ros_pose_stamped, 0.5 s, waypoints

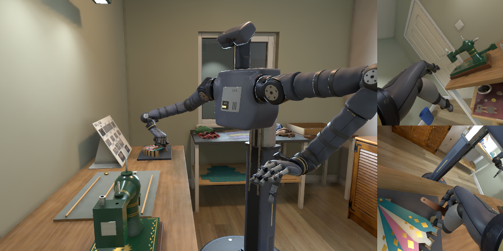R 210 -550 73, 1 -1 -100, -53 85 -1, 8, tips 17 30 107, 18 61 108, 6 44 70, -10 40 63, -22 39 57. L 337 379 152, 72 0 -70, -70 0 -72, 96, tips 15 12 123, 21 -106 124, 4 -106 125, -13 -107 122, -28 -104 102. Base. Camera 900 829 459, -54 -83 -16, -83 55 -1
right_pose: {position: {x: 0.2098, y: -0.5501, z: 0.0726}, orientation: {x: -0.275, y: 0.961, z: -0.006, w: 0.005}}
right_gripper: {position: 0.0075}
right_thumb: {thumb_x: 0.0174, thumb_y: 0.0296, thumb_z: 0.1065}
right_index: {index_x: 0.0179, index_y: 0.0606, index_z: 0.1083}
right_middle: {middle_x: 0.0064, middle_y: 0.0437, middle_z: 0.0703}
right_ring: {ring_x: -0.0096, ring_y: 0.0403, ring_z: 0.0631}
right_little: {little_x: -0.0217, little_y: 0.0395, little_z: 0.0569}
left_pose: {position: {x: 0.3372, y: 0.3793, z: 0.1522}, orientation: {x: -0.652, y: 0.650, z: -0.277, w: 0.274}}
left_gripper: {position: 0.0960}
left_thumb: {thumb_x: 0.0151, thumb_y: 0.0120, thumb_z: 0.1231}
left_index: {index_x: 0.0211, index_y: -0.1057, index_z: 0.1242}
left_middle: {middle_x: 0.0040, middle_y: -0.1062, middle_z: 0.1253}
left_ring: {ring_x: -0.0125, ring_y: -0.1069, ring_z: 0.1216}
left_little: {little_x: -0.0281, little_y: -0.1044, little_z: 0.1022}
base: {forward: 0.0000, left: 0.0000, turn_left: 0.000}

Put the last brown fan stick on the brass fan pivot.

right_pose: {position: {x: 0.1622, y: -0.6148, z: 0.0719}, orientation: {x: -0.352, y: 0.936, z: -0.007, w: 0.002}}
right_gripper: {position: 0.0058}
right_thumb: {thumb_x: 0.0173, thumb_y: 0.0303, thumb_z: 0.1060}
right_index: {index_x: 0.0178, index_y: 0.0584, index_z: 0.1074}
right_middle: {middle_x: 0.0063, middle_y: 0.0438, middle_z: 0.0703}
right_ring: {ring_x: -0.0101, ring_y: 0.0404, ring_z: 0.0634}
right_little: {little_x: -0.0215, little_y: 0.0395, little_z: 0.0568}
left_pose: {position: {x: 0.3373, y: 0.3794, z: 0.1523}, orientation: {x: -0.652, y: 0.650, z: -0.277, w: 0.274}}
base: {forward: 0.0000, left: -0.0002, turn_left: -0.001}
